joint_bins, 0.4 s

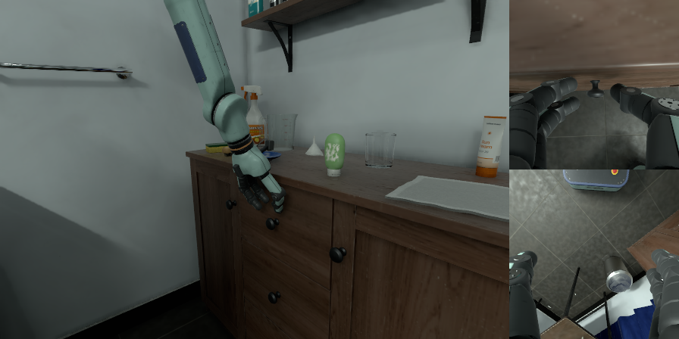R joints -30 33 3 94 -42 77 -68, 532 7 499, 0 0 -100, 0 100 0, 152, tips 0 -92 177, 15 90 178, -15 90 178. L joints 60 43 -4 100 -12 -6 87, 399 769 146, 31 31 -90, 72 -70 0, 44, tips 0 34 177, 15 -32 178, -15 -32 178. Torso joints 523. Camera 462 53 403, -13 97 -22, 99 13 -3

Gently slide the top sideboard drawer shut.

128 128 128 128 128 128 128 255 128 128 128 128 128 128 128 128 128 128 130 129 124 127 132 127 75 128 128 128 128 128 128 128 128 128 128
